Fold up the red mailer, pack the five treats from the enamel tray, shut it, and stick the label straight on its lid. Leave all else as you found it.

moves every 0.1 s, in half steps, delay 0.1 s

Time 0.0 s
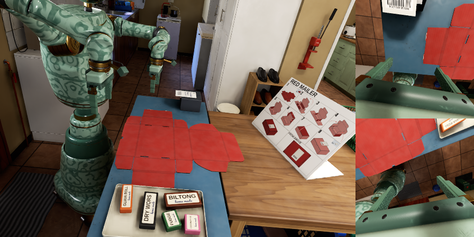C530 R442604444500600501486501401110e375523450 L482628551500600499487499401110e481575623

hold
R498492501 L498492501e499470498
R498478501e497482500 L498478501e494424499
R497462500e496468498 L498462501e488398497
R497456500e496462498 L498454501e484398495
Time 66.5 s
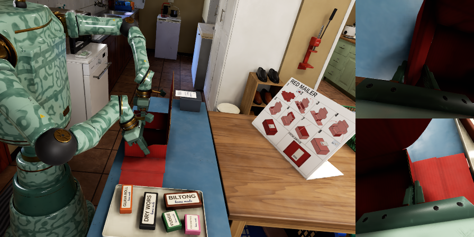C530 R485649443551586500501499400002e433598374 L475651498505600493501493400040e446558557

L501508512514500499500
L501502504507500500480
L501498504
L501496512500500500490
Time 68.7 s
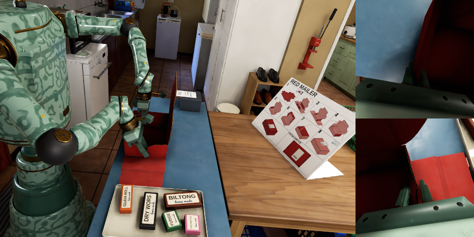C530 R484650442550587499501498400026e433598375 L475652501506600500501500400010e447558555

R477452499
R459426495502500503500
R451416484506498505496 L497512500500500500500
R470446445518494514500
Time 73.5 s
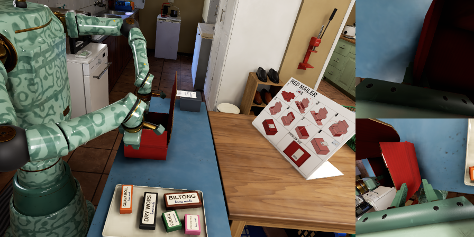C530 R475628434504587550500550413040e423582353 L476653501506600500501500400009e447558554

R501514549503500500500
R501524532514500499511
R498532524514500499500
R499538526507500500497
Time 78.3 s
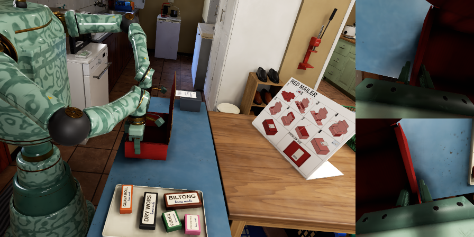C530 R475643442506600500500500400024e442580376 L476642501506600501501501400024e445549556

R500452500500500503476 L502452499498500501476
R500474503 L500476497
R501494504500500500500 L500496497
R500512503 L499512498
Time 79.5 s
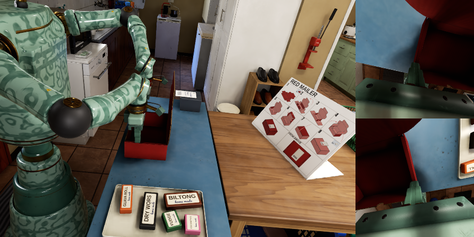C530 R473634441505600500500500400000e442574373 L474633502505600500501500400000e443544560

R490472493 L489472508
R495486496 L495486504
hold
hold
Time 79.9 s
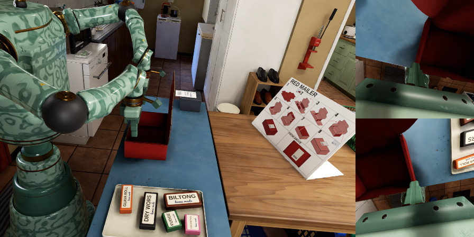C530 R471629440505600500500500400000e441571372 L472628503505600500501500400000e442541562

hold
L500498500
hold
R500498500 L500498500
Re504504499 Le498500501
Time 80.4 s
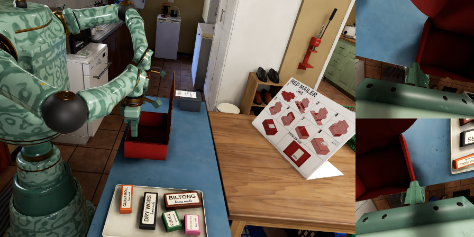C530 R471629439505600500500500400000e442571372 L472628503505600501501500400000e442541561

Re506508498 Le498504504
R500498500e508510497 L500498500e497510507
Re508510497 Le497512507
Re509512496 Le497514507
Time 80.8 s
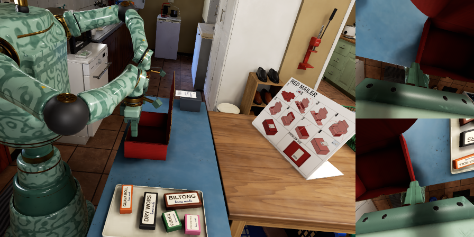C530 R472629439505600500501500400000e443574371 L472628503505600500501500400000e442543562

Re510512497 Le497514507
Re510514497 Le497514507
Re509510499 Le497514507
R498500501e507510500 L500500500e498512504
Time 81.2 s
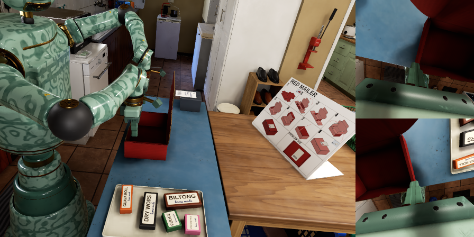C530 R472629439505600500501500400000e445576371 L472628503505600500501500400000e441546564

R498502501e506508498 L500500500e500510503
Re503506498
hold
hold
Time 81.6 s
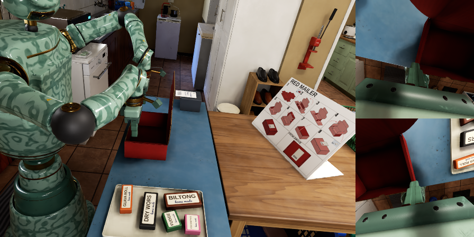C530 R472629440505600500501500400000e446577370 L472628503505600500501500400000e441548564

hold
hold
hold
R509500481500500497517 L488496521496510495510
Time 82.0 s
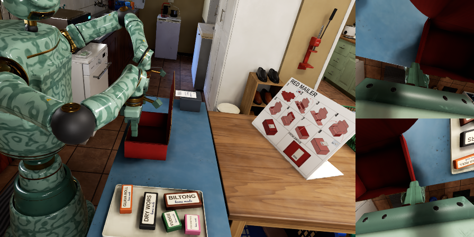C530 R472629440505600500501500400000e446578370 L472628503505600501501500400000e441548564

R521502460501498494540 L475488548492520489520
R530502439500496493537 L461480575488532484500
R541504421499496491528 L452474597486540481513
R548508403499496491500 L446474603485544479500
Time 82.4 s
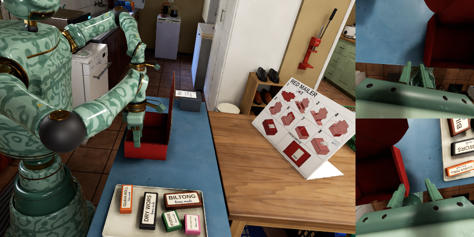C530 R479630427510599500503500400068e440580362 L465624519516598489478493403033e425553588

R552510391500496493500 L448474599485544479507
R559512391499494496500 L457478580487534482500
R572516401499492498500 L469486557492524489500
R592520423500488500500 L484494529498514494500
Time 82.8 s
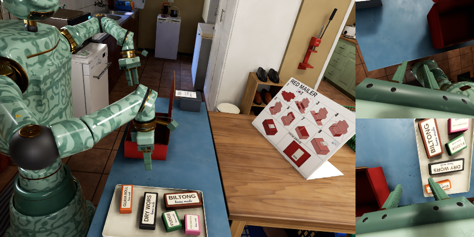C530 R492632403513599501508500400068e432584353 L455619537525593474452489413040e395569606

R607524443499486498500
R605530454499486498500 L501500502
R589536460499488498500
R552540472
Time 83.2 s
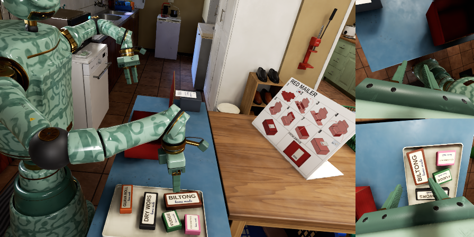C530 R514639392512599503518501402068e440589363 L455619538526593474450490414040e394570607

R515536484
R503520493
R500506500500500497500
R500500503
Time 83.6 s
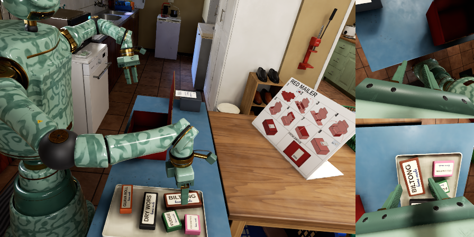C530 R516644390513599503519500402068e440591364 L455619538526593474450490414040e394570607

hold
hold
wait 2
L500498503
hold
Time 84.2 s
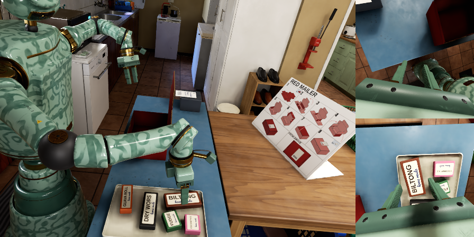C530 R516644390514599503519500402068e440591364 L455619538526593474450490414040e394570607

hold
hold
R500512500
R497526500
R497536500
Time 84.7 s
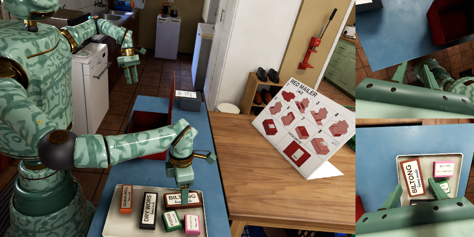C530 R516646390514599503519500402068e440593364 L455619539526593474450490414040e393570607

R500538500
R500530500
R498518501500500500460
R498508501500500500460
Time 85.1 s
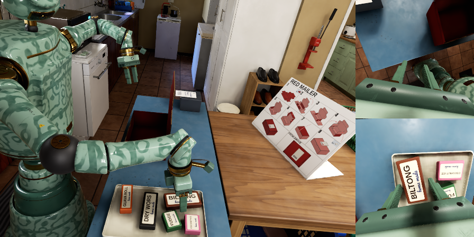C530 R516654390513599503519500402068e440596365 L455619539526593474450490414040e393570607

R498502501500500500460
R499500498500500500490
R499500498500500500490
R499500498500500500490
R500496500
R500472500
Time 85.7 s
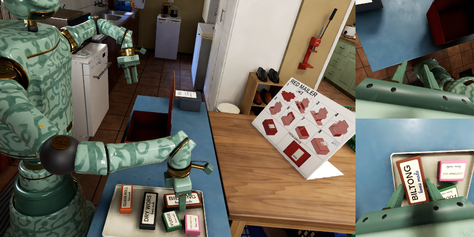C530 R516654390513599503519500402054e440596365 L455619539526593474450490414040e393570607

R492442503
R460426519500506500500
R425424537500510500500 L497500500
R401438547500512500500
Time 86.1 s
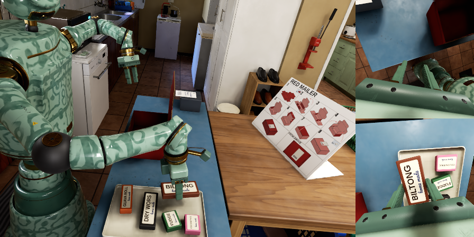C530 R508640394515599502515500401054e436589358 L455619539525593474450490414040e394570607

R389452558501514502500
R398466577501512504500
R412476596501510504500
R432482614
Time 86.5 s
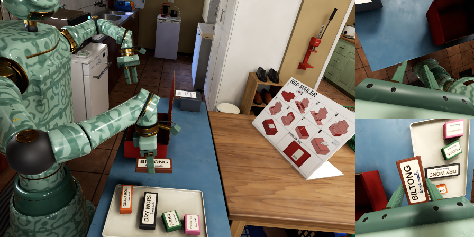C530 R486631410515599500505499400054e432584354 L455619538526593474450490414040e393570607

R453488626501504502500
R477494632
R493498636
R501498638
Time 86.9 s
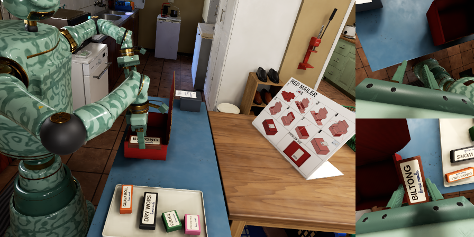C530 R480630438514599500503499400054e446580371 L455619538526593474450490414040e394570607

R504498638e552496620
R505498637502502499500e541500621
R504502635e530500627
R501508628e518504620
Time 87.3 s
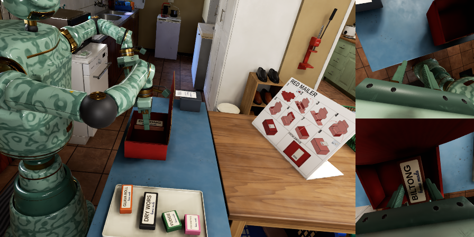C530 R481630468513599499502499400054e456579398 L455619538526593474450490414040e394570607

R499516614e507512611
R497524581
R497526547
R500516520
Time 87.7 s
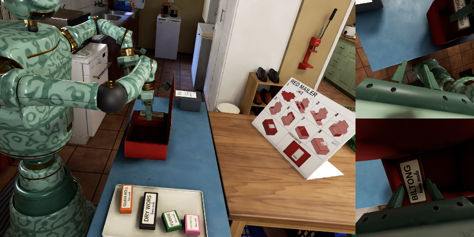C530 R481635487513599500502499400054e456582416 L455619539526593474450490414040e394570607

R499506506
hold
hold
R500514500
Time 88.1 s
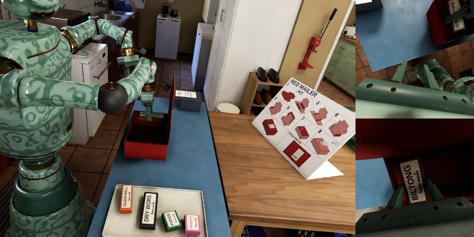C530 R481636488514599500502500400054e456583417 L455619539526593474450490414040e393570607

R500534500
R498552501500502500500
R497564500
R497560500
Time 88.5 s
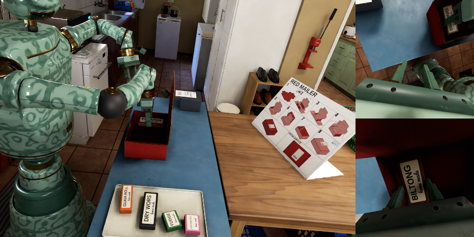C530 R481647488513599500501500400054e455589417 L455619539526593474450490414040e393570607

R497548500
R500532500
R500518500499500498510
R497508500499500498508
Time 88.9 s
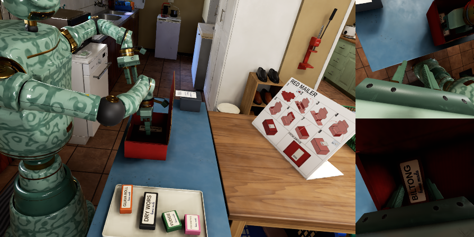C530 R481654488514599500501500400064e455594418 L455619538526593474450490414040e394570607

hold
R500500500
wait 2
R500494500
R500470500
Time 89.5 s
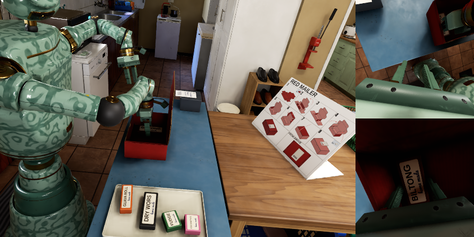C530 R481655488514599500501499400062e455594418 L455619539526593474450490414040e394570607

R499438498
R499404491
R498388474
R500418431501498502500e506454429
